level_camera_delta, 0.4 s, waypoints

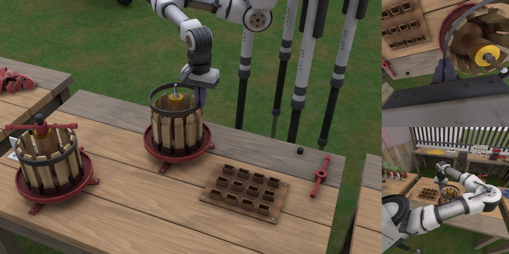R 27 780 1119, 3 100 -1, -92 3 39, 5. Base. Camera 1016, 0 62 78, 100 1 0

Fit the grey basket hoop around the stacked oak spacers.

R499514501497500494495 B500500500
